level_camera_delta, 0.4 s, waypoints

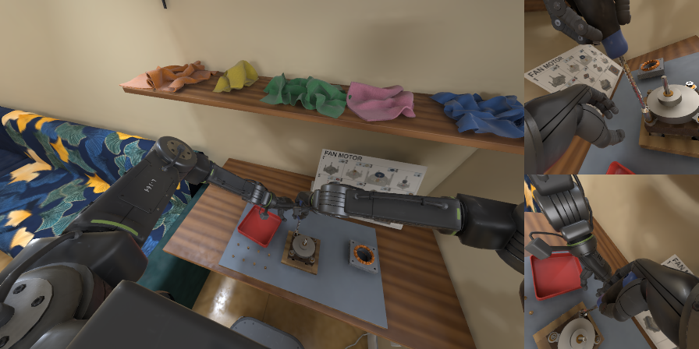R 128 510 321, -10 99 -7, -9 6 99, 19, tips 12 23 104, 20 52 105, 5 57 105, -8 36 46, -18 35 43. L 111 627 371, 28 94 -17, -93 22 -30, 26, tips 12 -20 104, 20 -59 106, 5 -58 105, -8 -34 55, -18 -33 50. Base. Camera 753, 0 71 70, 100 0 0

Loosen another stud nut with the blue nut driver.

R502502497500402501485t500509498i500500500m500493498r500499501l500500500 L500500500500500500501t500500500i500500499m500500500r500500500l500500499 B500500500
